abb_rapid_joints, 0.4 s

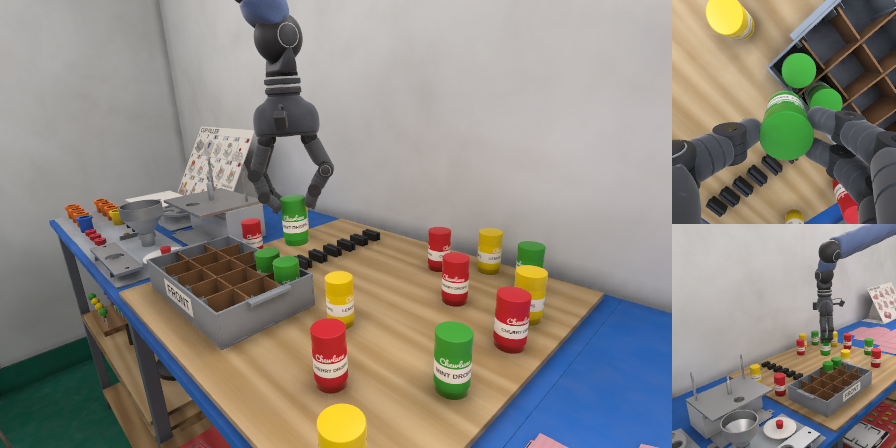R joints 120 19 -112 112 -69 21 36, 672 9 204, 1 0 -100, -82 57 -1, 36, tips 0 -30 176, 15 29 178, -15 29 178. Torso joints 623. Base. Camera 373 -635 388, 49 81 -32, 85 -53 -5
MoveAbsJ [120.0,19.1,-111.9,111.9,-69.3,21.4,36.0], vmax, fine, tool0;
g_MoveTo 36.2;
Set_thumb [0.0,-29.8,176.2];
Set_index [15.2,29.0,178.0];
Set_middle [-15.2,28.9,177.9];
Set_torso [622.5];
Set_base [0.0,0.0,0.0];

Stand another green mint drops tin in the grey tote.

MoveAbsJ [119.6,13.0,-107.6,113.2,-69.0,22.1,44.6], vmax, fine, tool0;
g_MoveTo 21.5;
Set_thumb [0.0,-16.3,172.0];
Set_index [15.2,18.7,175.5];
Set_middle [-15.2,18.0,174.9];
Set_base [0.0,0.1,0.0];
